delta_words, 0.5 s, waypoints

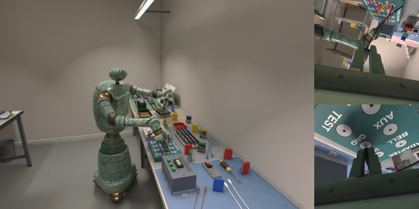R 61 658 1146, 44 89 -13, 27 1 96, 10. L 59 483 1540, -26 41 -87, 97 11 -23, 11. Base. Camera 730, 0 28 96, 100 1 0

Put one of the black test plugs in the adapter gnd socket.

R right 2 down 22 near 1 tipleft 1 close 10 L right 0 close 11 B500500500
